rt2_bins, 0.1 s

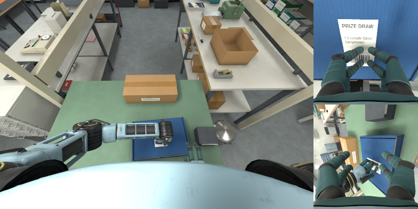R 195 -163 208, 79 0 -62, -62 1 -79, 70, tips 18 -43 131, 19 43 131, -19 43 131, -19 -43 131. L 282 -39 80, 4 0 -100, 10 -99 0, 9, tips 18 13 131, 19 -12 131, -19 -12 131, -19 11 130. Base. Head 0 60. Camera 117 -1 803, 50 0 -87, 0 -100 0

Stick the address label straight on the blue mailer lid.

0 128 128 128 128 128 128 95 128 128 128 128 128 128 128 128 128 128 128 128 128 128 128 128 128 128 235 128 128 128 128 128 128 128 128 128 128 129 128 128 128 128 128 128
